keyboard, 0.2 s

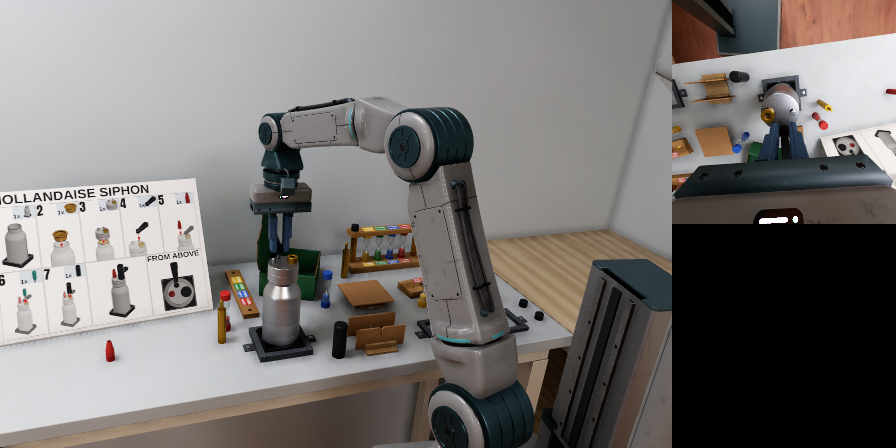R -78 472 1023, 2 100 -5, -95 0 -31, 13. Base. Camera 689, 3 38 93, 100 -7 0

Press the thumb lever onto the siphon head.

> f2 x7
